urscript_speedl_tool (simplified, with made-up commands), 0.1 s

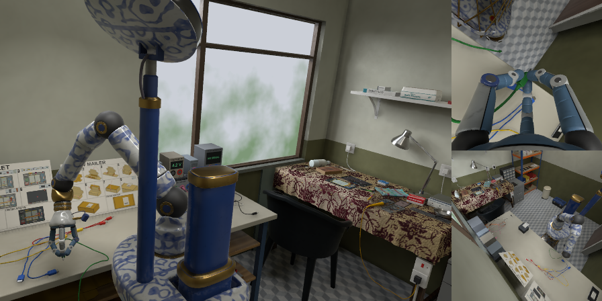R -523 716 1068, 19 87 -46, -65 -24 -72, 7, tips 0 -14 146, 8 4 145, -9 7 145. Base. Camera 818, 2 26 97, 100 -9 0

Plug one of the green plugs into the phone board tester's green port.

speedl(in_tool([0.042, -0.029, -0.165, -0.44, 0.12, 0.54]), a=5)
rq_move(255)
set_thumb([0.000, 0.015, -0.005])
set_index([-0.020, -0.010, -0.010])
set_middle([0.015, -0.015, -0.010])
set_base([0.000, 0.000, 0.00])
